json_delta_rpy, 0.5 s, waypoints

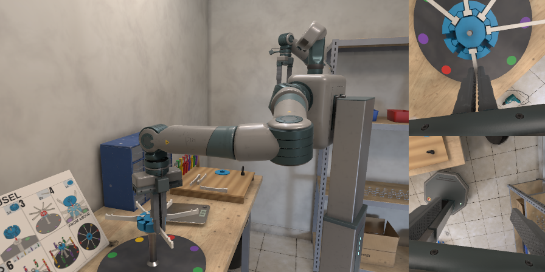R 337 -352 548, 0 0 -100, 0 -100 0, 128. L 214 745 166, 0 0 -100, -36 -93 0, 5. Base. Camera -336 1221 571, 62 -76 -19, -78 -63 0

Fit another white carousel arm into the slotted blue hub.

{"right": {"position": {"x": 0.2, "y": 0.4, "z": 0.0}}, "left": {"position": {"x": 0.3, "y": 0.2, "z": -7.4}, "rotation": {"roll": 0.0, "pitch": -0.1, "yaw": -0.5}, "grip": 0.00}, "base": {"forward": -0.4, "left": 0.5, "turn_left": 0.0}}
